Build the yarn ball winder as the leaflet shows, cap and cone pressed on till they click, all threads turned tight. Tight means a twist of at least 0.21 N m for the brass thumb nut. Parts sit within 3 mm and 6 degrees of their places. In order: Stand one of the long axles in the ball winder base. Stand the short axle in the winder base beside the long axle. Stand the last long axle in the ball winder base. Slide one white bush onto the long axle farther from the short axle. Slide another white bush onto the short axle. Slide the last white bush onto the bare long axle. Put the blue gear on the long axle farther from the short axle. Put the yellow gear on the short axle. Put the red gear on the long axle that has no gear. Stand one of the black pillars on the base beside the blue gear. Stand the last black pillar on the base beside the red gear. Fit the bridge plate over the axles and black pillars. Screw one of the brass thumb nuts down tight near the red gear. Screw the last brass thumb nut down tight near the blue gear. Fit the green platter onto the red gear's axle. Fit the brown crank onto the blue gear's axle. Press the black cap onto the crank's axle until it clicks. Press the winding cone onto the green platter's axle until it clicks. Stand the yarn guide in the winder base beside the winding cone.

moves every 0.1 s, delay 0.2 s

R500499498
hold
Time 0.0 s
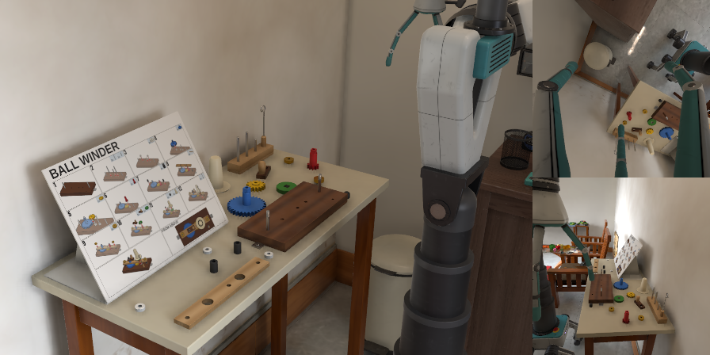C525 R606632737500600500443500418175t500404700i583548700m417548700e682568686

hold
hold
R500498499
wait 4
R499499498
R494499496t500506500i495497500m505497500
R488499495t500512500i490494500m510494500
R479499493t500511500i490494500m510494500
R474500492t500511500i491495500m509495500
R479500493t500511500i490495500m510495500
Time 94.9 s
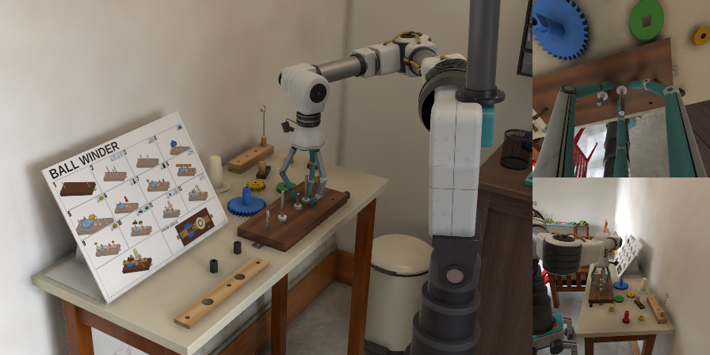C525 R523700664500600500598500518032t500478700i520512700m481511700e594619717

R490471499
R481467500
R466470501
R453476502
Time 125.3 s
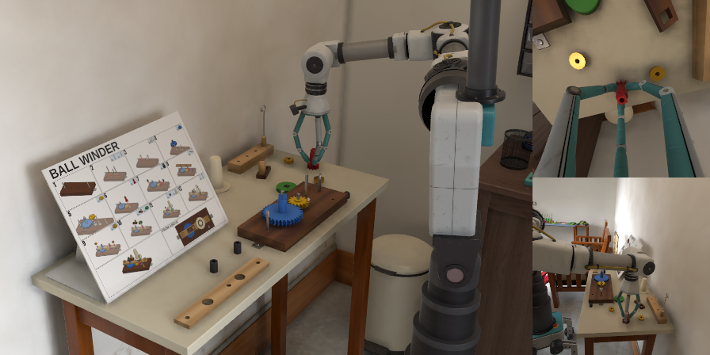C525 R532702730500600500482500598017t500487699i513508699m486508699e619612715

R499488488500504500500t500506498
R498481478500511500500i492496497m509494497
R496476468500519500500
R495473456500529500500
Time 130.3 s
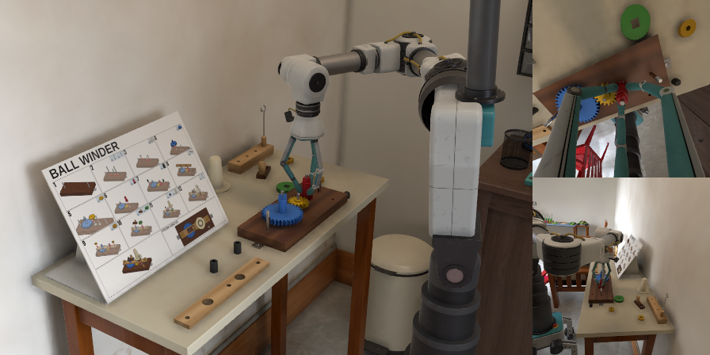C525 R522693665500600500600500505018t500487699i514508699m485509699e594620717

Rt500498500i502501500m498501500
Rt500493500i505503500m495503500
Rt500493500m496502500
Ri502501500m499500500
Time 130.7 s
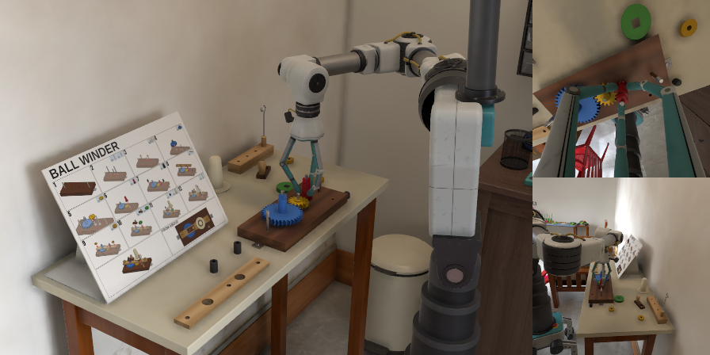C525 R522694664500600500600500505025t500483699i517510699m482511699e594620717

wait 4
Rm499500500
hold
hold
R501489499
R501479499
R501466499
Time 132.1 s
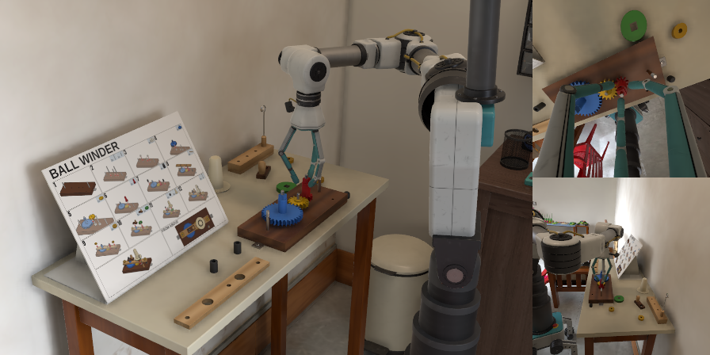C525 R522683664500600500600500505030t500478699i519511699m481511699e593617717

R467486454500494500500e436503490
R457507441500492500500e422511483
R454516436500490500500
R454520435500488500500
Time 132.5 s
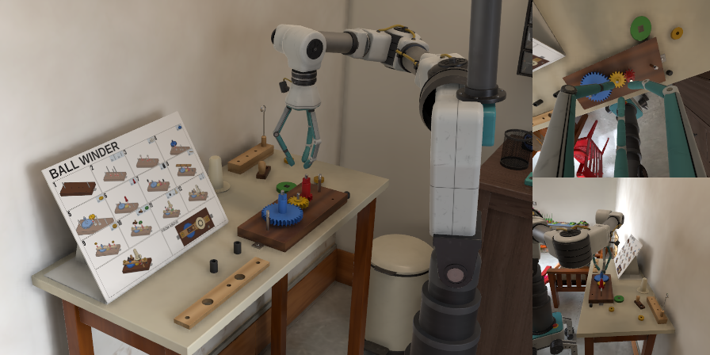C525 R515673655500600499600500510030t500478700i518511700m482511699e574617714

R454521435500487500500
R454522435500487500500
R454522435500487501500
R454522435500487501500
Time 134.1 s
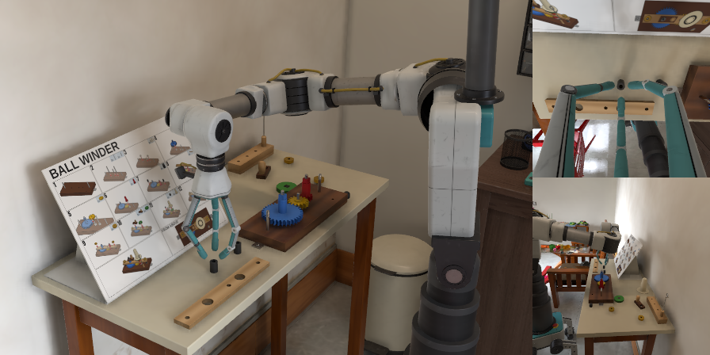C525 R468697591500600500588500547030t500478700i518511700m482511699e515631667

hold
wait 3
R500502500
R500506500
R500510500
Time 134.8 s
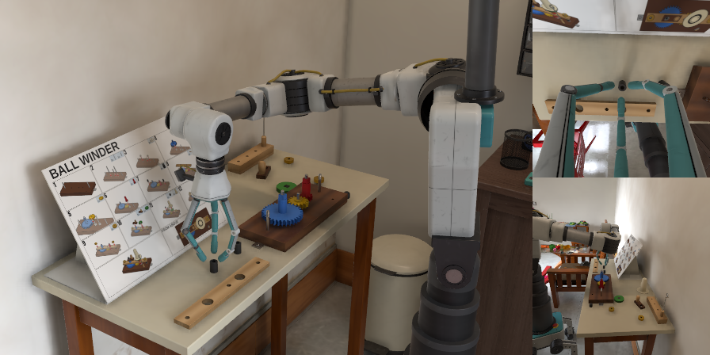C525 R468697591500600499588500547030t500478700i518511700m482511699e515631667

R501512500t500503500i498498500m502499500
R501511499t500506500i496497500m504498500
R501509499i496497500m504498500
Rt500506500i495497500m504498500
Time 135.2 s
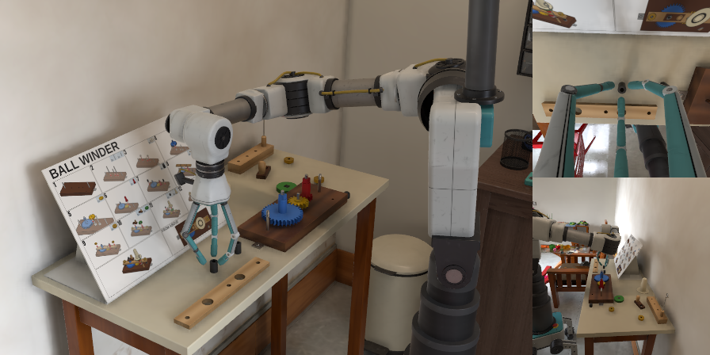C525 R468701592500600500588500547027t500480700i517510700m483510699e516633667

Rt500506500i495498500m504497500
Rt500506500i495498500m504497500
Rt500502499i498499499m501499499
Rt500505497i493495496m507496497
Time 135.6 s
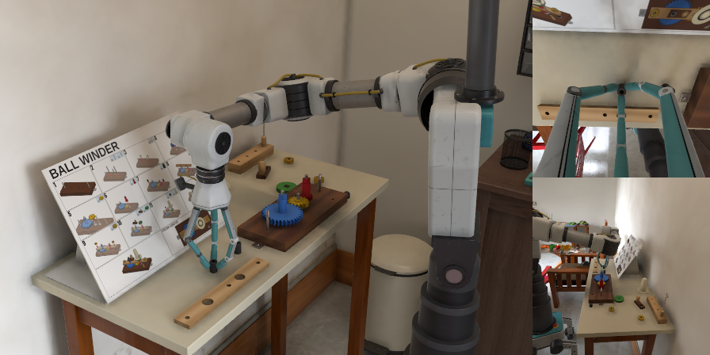C525 R468703592500600499588500547015t500488700i512507700m487508700e516634667

Rt500508496i489492495m511494495
Ri489493496m511494496
hold
R502495501t500507498
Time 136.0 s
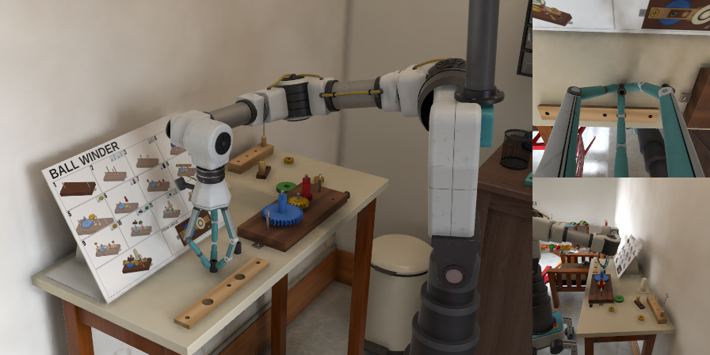C525 R468703592500600499588500547013t500489699i512507699m488507699e516634667

R504488503500499500500m509495497
R508480508500497500500
R514475514500494500500
R521472522500491500500
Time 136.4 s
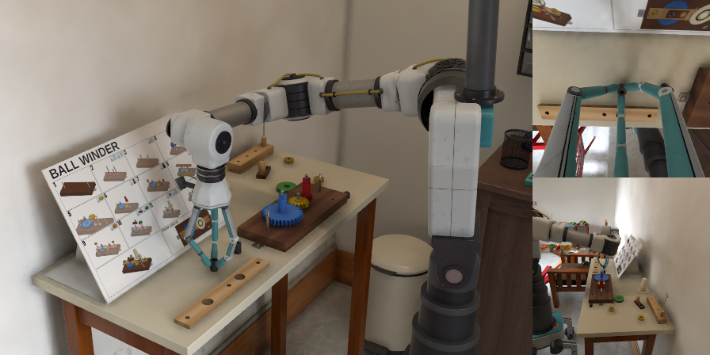C525 R469701592500600499588500547013t500489699i512507699m488507699e516632669

R528471530501487500500
R533471537501483500500
R538471543501479499500
R540472545500478499500
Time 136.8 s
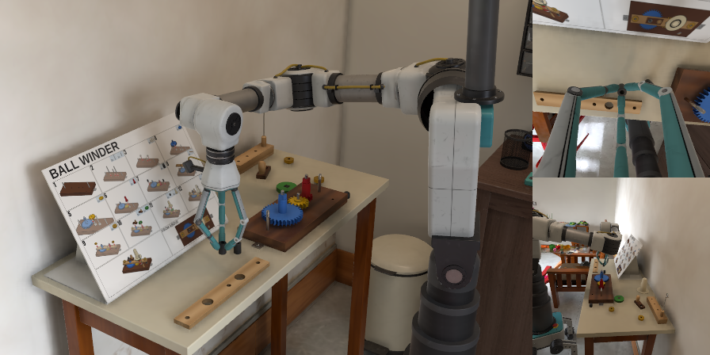C525 R476692600499600500582501557013t500489699i512507699m488507699e522628678

R539473544500479499500
R536478540500482499500
R532483535501486499500e536488533
R527490529500489499500
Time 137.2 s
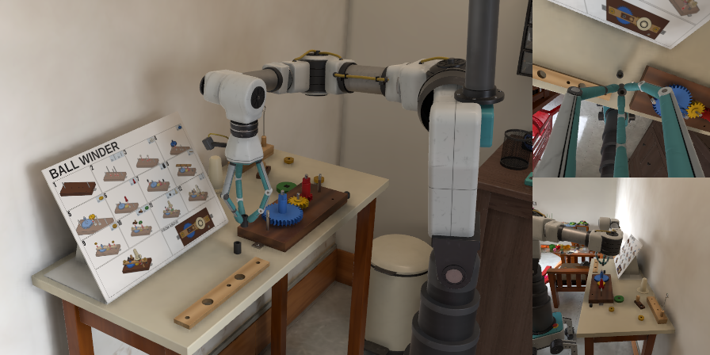C525 R488683615499600499566501575013t500489699i512507699m488507699e534623693

R522497523
R516502516500496499500m510496497
R510506510
R505506504
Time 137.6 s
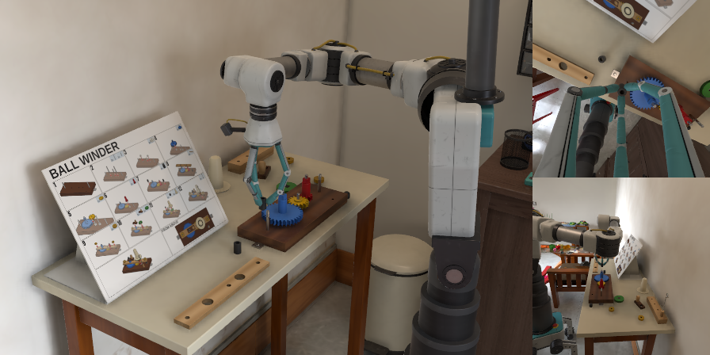C525 R497681625500600499557501582013t500489699i512507699m488507699e544621700

R502504501501500500500
hold
hold
hold
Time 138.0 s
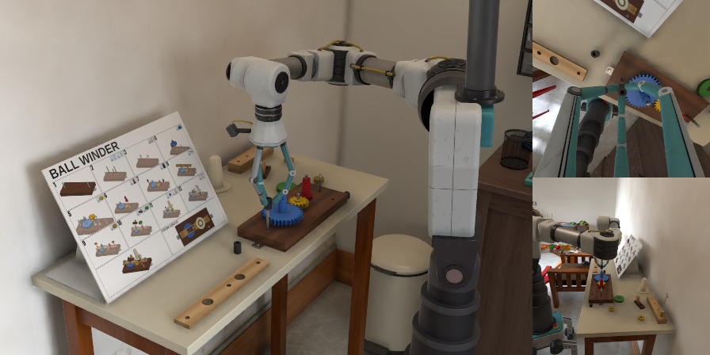C525 R498683627500600500556500583013t500489699i512506699m489508699e545622701

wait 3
R500499498i488495496m509495497
R500500498
R500502498
R501503498
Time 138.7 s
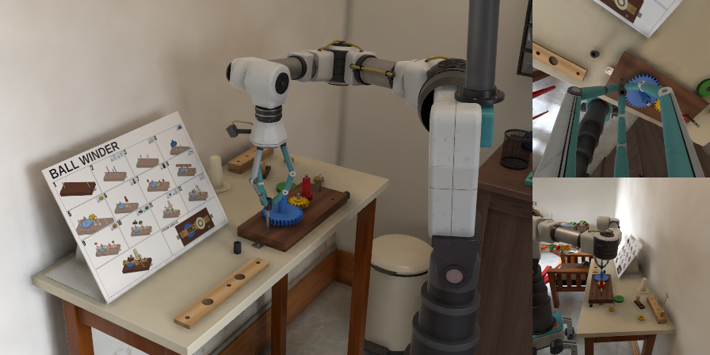C525 R498683627500600500556500583013t500489699i512507699m489508699e545622701

R501504498
R501504498
hold
hold
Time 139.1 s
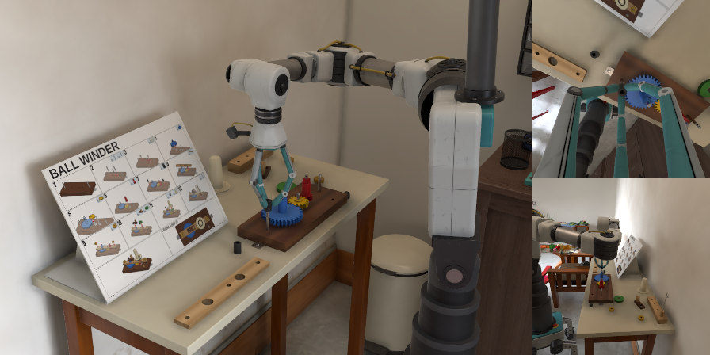C525 R498684627500600500556500583013t500489699i512507699m488508699e545623701

hold
hold
R500504499
R500509499t500506498i488493495m510495496
R501517499
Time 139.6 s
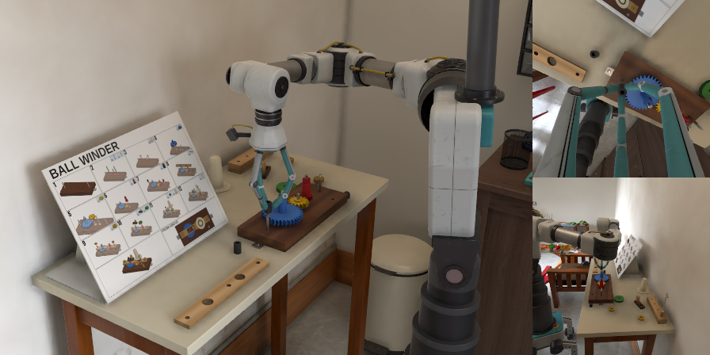C525 R498685627500600500556500583013t500489699i512507699m488508699e545623701

R501522499
R501523499
R500522499
R500516499
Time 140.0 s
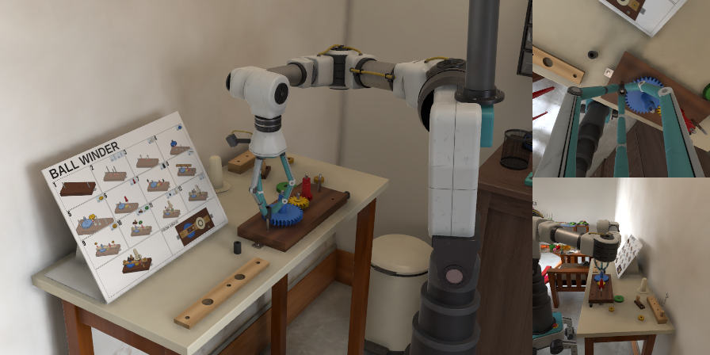C525 R498690627500600500556500583012t500489699i512507699m489507699e546626701

R501512499t500504499i491495497m508497498
Rt500501500i497498499m503499499
R501503499t500499500i501500500m499500500
Ri501501500m499501500
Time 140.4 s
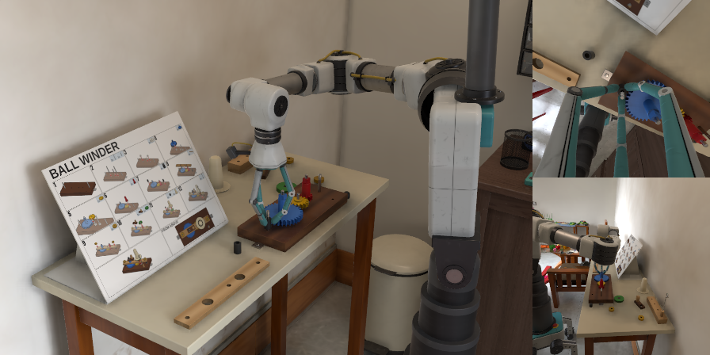C525 R498696627500600500556500583013t500489699i512507699m488508699e547628701

Rt500498500i501501500m498501500
Rt500498500i502501500m498501500
Rt500494500i504502500m496502500
hold
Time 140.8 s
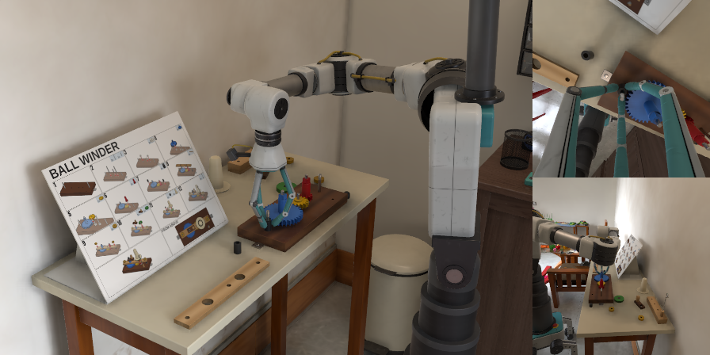C525 R498697627500600500556500583017t500486699i514508700m486509699e547629701

Rt500496500
Ri501501500
Rt500499500
hold
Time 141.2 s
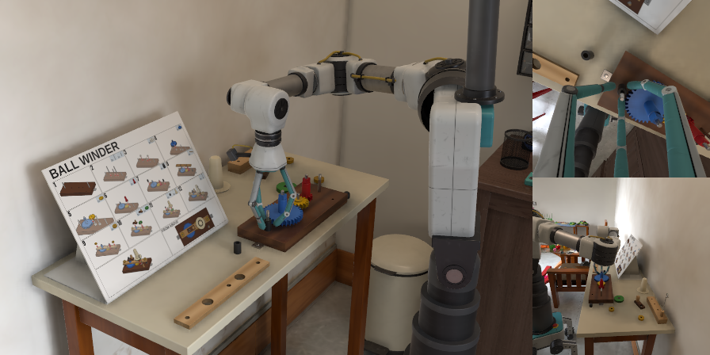C525 R498697627500600500556500583028t500480699i518510700m483511699e547629701

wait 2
R499491498t500499500i501500500m498500500
R497483496
R491478490500502500500
R484480483500504500500
R475490476500508500500
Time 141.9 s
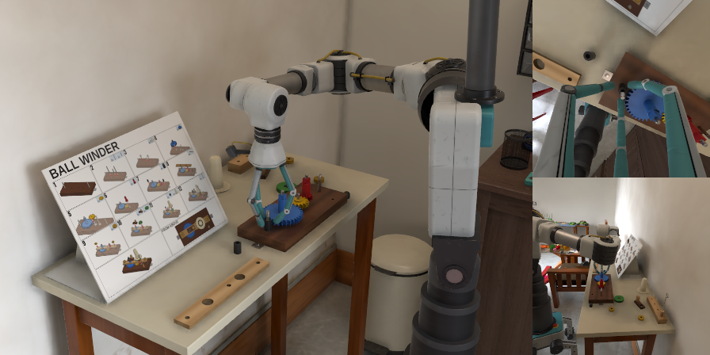C525 R497693626500600500557500582030t500479699i519510700m481511699e545627700

R469499471500510500500
R469508471500510500500
R472512473500509501500
R478513478500507501500
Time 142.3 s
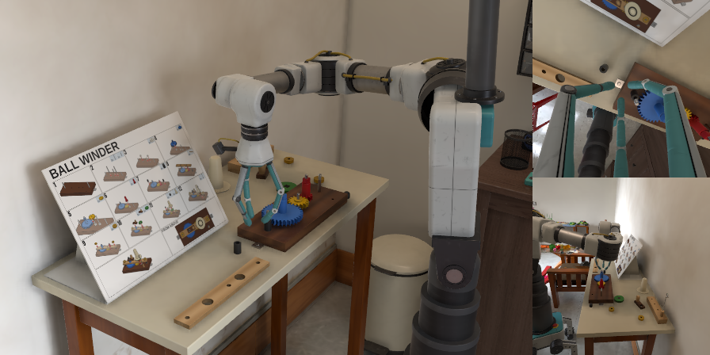C525 R488692618501600500564500577030t500479699i519510700m481511699e535627692

R483513483500505501500
R489511489
R494509493
R498505497
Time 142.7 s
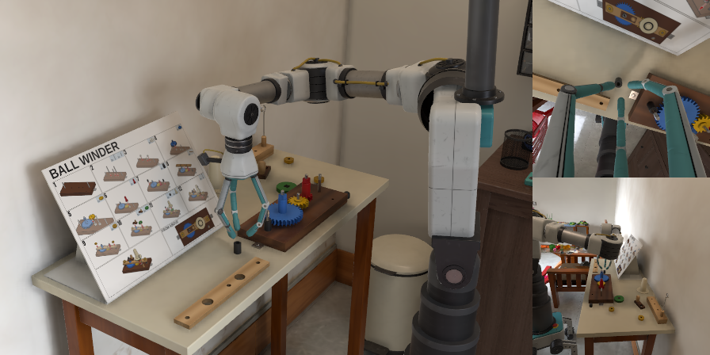C525 R481696612500600500569500572030t500479699i519510700m481511699e529630686

R500502498
hold
hold
hold
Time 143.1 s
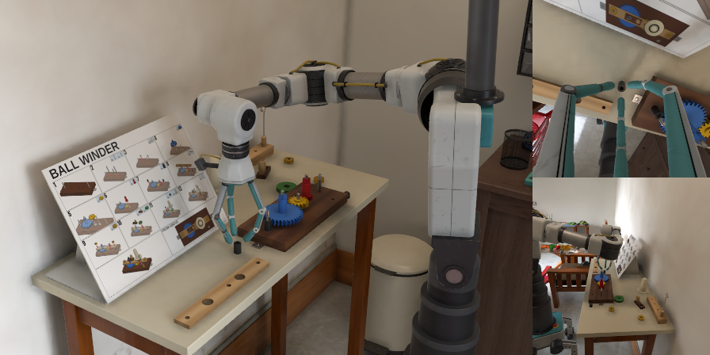C525 R481698612500600500569500572030t500479699i519510700m481511699e529631686

R501499499
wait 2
R501502499
R501505499
R501510499
R501512499t500502500i497499500m502499500
R501511499t500504500i495498500m504498500
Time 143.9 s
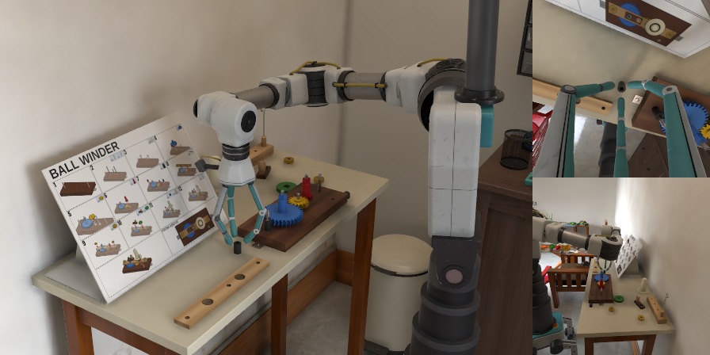C525 R481699612500600500569500572030t500479699i519510700m481511699e529632686

R500508499t500504500i495498500
Rt500504500i495497499m504498500
Rt500504501i495497500m504498501
Rt500504500m504498500
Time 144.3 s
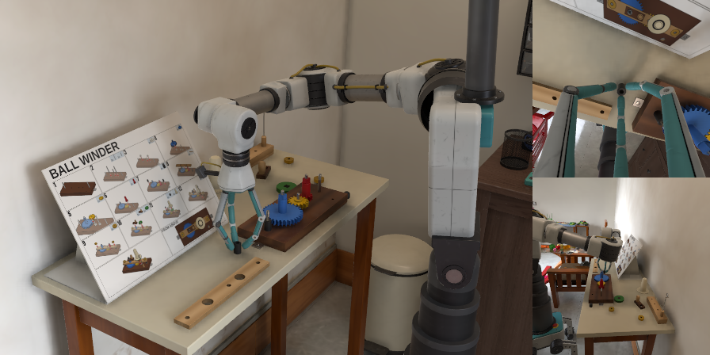C525 R481703612500600500569500572019t500484699i513508699m485508699e530633686

Rt500505500i496498500m505498500
Rt500503499i497498499m504498499
Rt500507497i491495496m509494496
Rt500508497i488493495m512493495
Ri489494495m511493495
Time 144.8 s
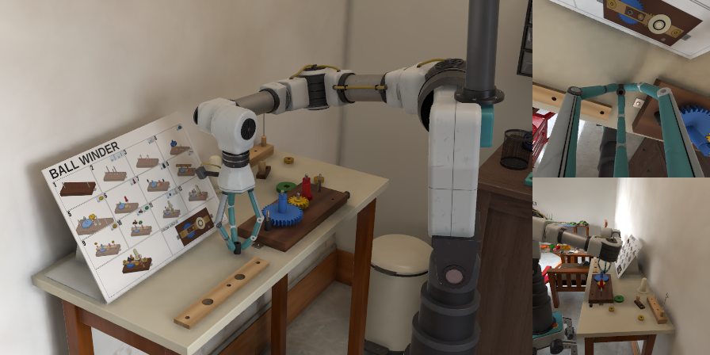C525 R481703612500600500569500572014t500487700i511506700m488508700e530633686

R502494500
R502486502i490495496
R504477508500501500500m511494496
R506471517
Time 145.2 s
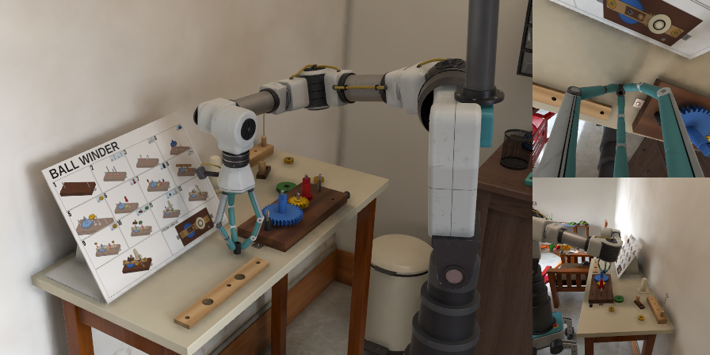C525 R481702612500600500569500572012t500488699i509505699m488507699e530633686

R510470529501502500500
R515471541501502500500e530481530
R519475553500503500500
R522477562500504500500
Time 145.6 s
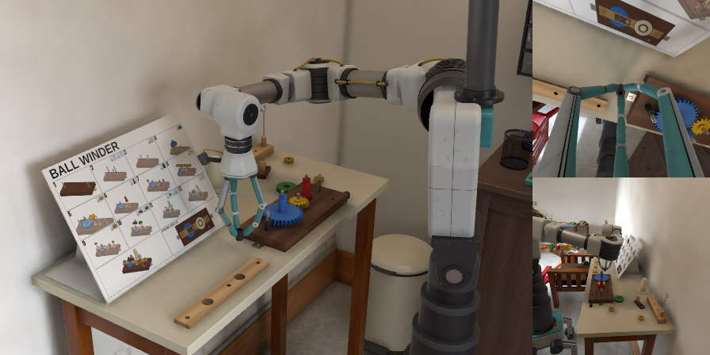C525 R483694618500600500570500571012t500488699i509505699m488507699e535628692

R526480568500505500500
R532481569500505499500
R538481567500506499500
R546480562501506499500
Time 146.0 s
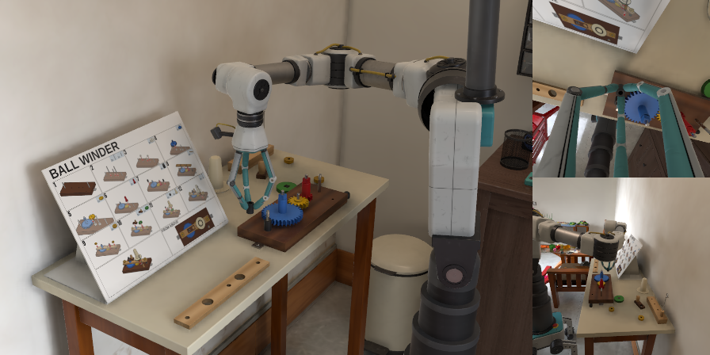C525 R490686639499600500574501568012t500488699i509505699m488507699e553623706

R552480556501506500500
R558480550501505500500
R559482544500504500500
R558485538500504499500
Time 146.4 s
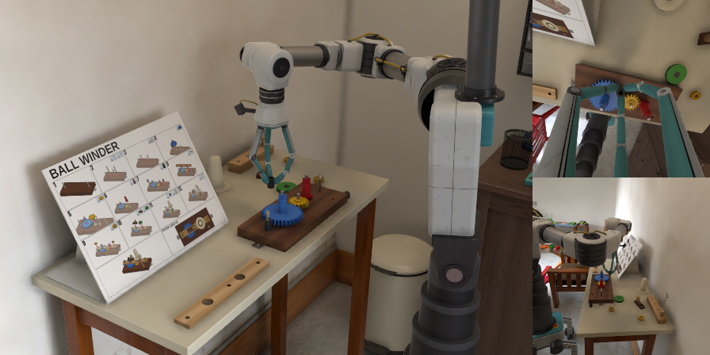C525 R505680660499600500578501563012t500488699i509505699m488507699e578618715

R553491533i490496497
R547498528501503499500
R538506522
R527513516
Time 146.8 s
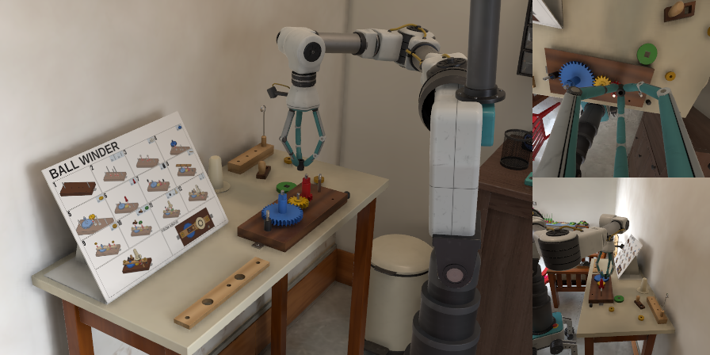C525 R523676673499600500580501559012t500488699i510506699m488507699e603614717

R517516509500500499500
R508515504
R504510501
hold
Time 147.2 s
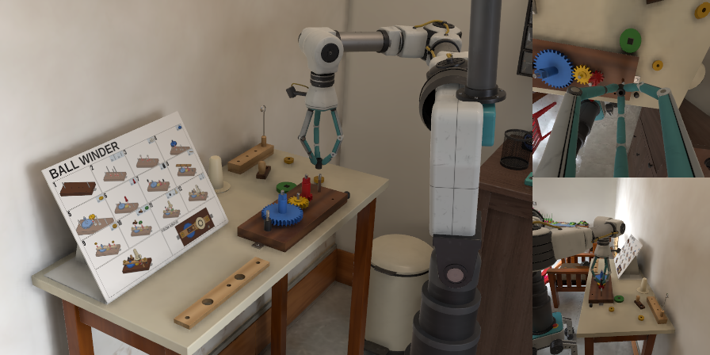C525 R532681679500600500581500558012t500488699i510506699m488507700e613612716

hold
hold
hold
hold
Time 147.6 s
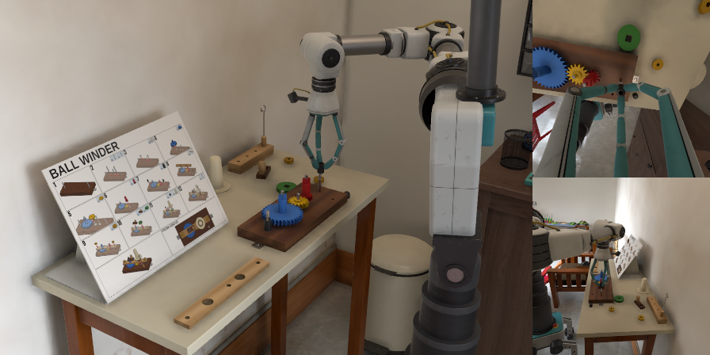C525 R533683679500600500581500558012t500488699i510506699m488507700e613612716

hold
R500500499
R499501499
R499502499i489496496m512494496
R499503499
R500503498
R501503498
R501502498
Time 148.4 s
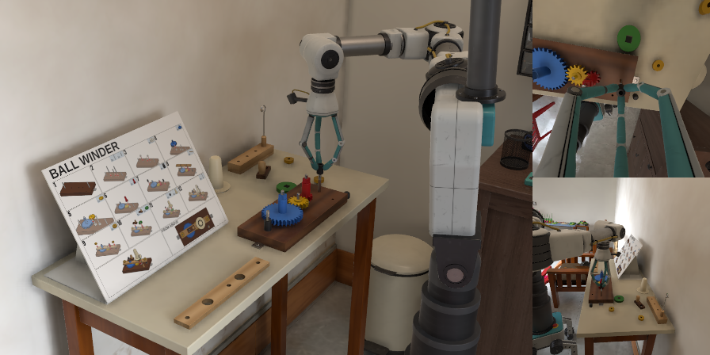C525 R532684679500600500581500558012t500488699i509506699m488507700e613612716

hold
hold
hold
R500504499
